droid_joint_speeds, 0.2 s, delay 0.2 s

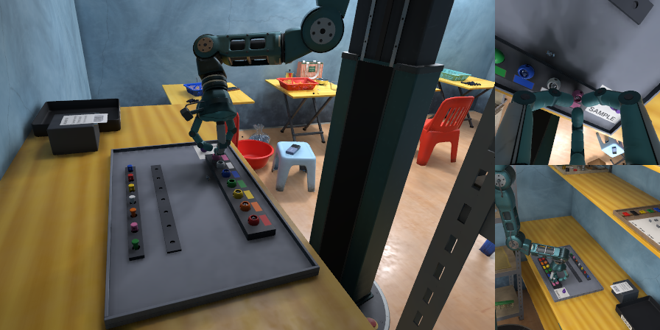R joints 40 2 82 36 -101 65, 327 -124 44, 0 0 -100, -23 -97 0, 15, tips 0 -16 137, 14 8 137, -14 8 137. Torso joints 826. Base. Camera 671 536 394, -50 -74 -46, -84 54 5

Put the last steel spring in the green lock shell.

[0.00, -0.02, 0.15, 0.02, -0.11, 0.08, 0.90, 0.000, 0.000, 0.000, 0.000, 0.000, 0.000, 0.000, 0.000, 0.000, 0.000, 0.000, 0.000, 0.00]
